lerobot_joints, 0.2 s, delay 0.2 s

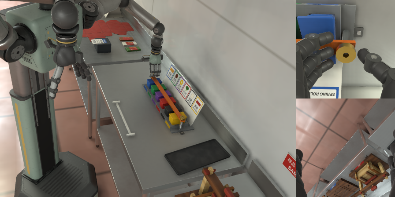R joints -14 147 35 101 -84 55 40, 455 -309 549, 0 0 -100, 0 100 0, 126, tips 0 -75 145, 23 74 147, 0 74 147, -23 74 147. L joints 61 97 -88 95 -63 1 46, 316 624 101, 1 0 -100, -73 68 -1, 35, tips 0 27 145, 23 -26 146, 0 -25 146, -23 -25 146. Torso joints 818. Base. Camera 1033 -917 1101, -35 74 -58, 86 49 11
{"right_j1.pos": -14.3, "right_j2.pos": 147.0, "right_j3.pos": 34.8, "right_j4.pos": 101.1, "right_j5.pos": -83.7, "right_j6.pos": 54.7, "right_j7.pos": 40.3, "right_grip.pos": 100, "right_thumb_x.pos": 0.0, "right_thumb_y.pos": -75.3, "right_thumb_z.pos": 145.1, "right_index_x.pos": 23.0, "right_index_y.pos": 73.7, "right_index_z.pos": 146.7, "right_middle_x.pos": 0.0, "right_middle_y.pos": 73.7, "right_middle_z.pos": 146.7, "right_ring_x.pos": -23.0, "right_ring_y.pos": 73.7, "right_ring_z.pos": 146.7, "left_j1.pos": 61.5, "left_j2.pos": 96.8, "left_j3.pos": -88.2, "left_j4.pos": 95.4, "left_j5.pos": -62.8, "left_j6.pos": 0.9, "left_j7.pos": 46.1, "left_grip.pos": 27, "left_thumb_x.pos": 0.0, "left_thumb_y.pos": 27.1, "left_thumb_z.pos": 145.0, "left_index_x.pos": 23.0, "left_index_y.pos": -25.6, "left_index_z.pos": 146.5, "left_middle_x.pos": 0.0, "left_middle_y.pos": -25.2, "left_middle_z.pos": 146.3, "left_ring_x.pos": -23.0, "left_ring_y.pos": -25.4, "left_ring_z.pos": 146.4, "t1.pos": 818.0, "forward.pos": 0.0, "left.pos": 0.0, "turn_left.pos": 0.0}

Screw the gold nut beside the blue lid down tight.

{"right_j1.pos": -14.3, "right_j2.pos": 146.9, "right_j3.pos": 34.8, "right_j4.pos": 101.3, "right_j5.pos": -83.4, "right_j6.pos": 54.6, "right_j7.pos": 40.7, "right_grip.pos": 100, "right_thumb_x.pos": 0.0, "right_thumb_y.pos": -75.3, "right_thumb_z.pos": 145.1, "right_index_x.pos": 23.0, "right_index_y.pos": 73.6, "right_index_z.pos": 146.8, "right_middle_x.pos": 0.0, "right_middle_y.pos": 73.6, "right_middle_z.pos": 146.8, "right_ring_x.pos": -23.0, "right_ring_y.pos": 73.6, "right_ring_z.pos": 146.8, "left_j1.pos": 68.1, "left_j2.pos": 96.6, "left_j3.pos": -93.9, "left_j4.pos": 95.0, "left_j5.pos": -63.9, "left_j6.pos": 0.7, "left_j7.pos": 100.7, "left_grip.pos": 28, "left_thumb_x.pos": 0.0, "left_thumb_y.pos": 26.8, "left_thumb_z.pos": 144.9, "left_index_x.pos": 23.0, "left_index_y.pos": -25.7, "left_index_z.pos": 146.4, "left_middle_x.pos": 0.0, "left_middle_y.pos": -25.3, "left_middle_z.pos": 146.2, "left_ring_x.pos": -23.0, "left_ring_y.pos": -25.4, "left_ring_z.pos": 147.0, "t1.pos": 819.6, "forward.pos": 0.0, "left.pos": -0.1, "turn_left.pos": 0.0}
